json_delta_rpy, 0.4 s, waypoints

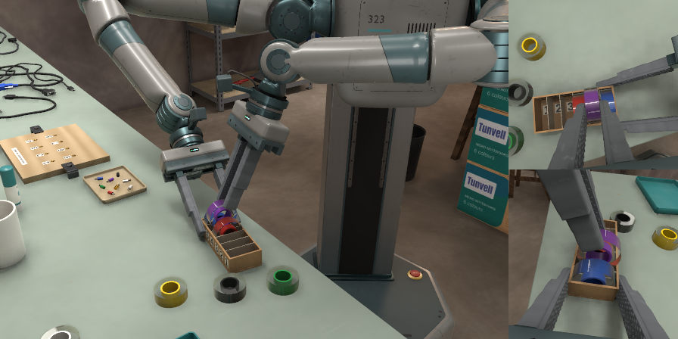R 464 -385 20, 73 38 -57, 46 -89 0, 59. L 479 -363 84, 19 -36 -91, -89 -46 0, 18. Camera 1261 -296 552, -89 -2 -46, -2 100 0

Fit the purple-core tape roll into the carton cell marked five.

{"right": {"position": {"x": 0.2, "y": 0.1, "z": -0.3}, "rotation": {"roll": 0.1, "pitch": 0.0, "yaw": 0.0}, "grip": 0.45}, "left": {"position": {"x": -0.1, "y": 0.0, "z": -9.1}, "grip": 0.10}}
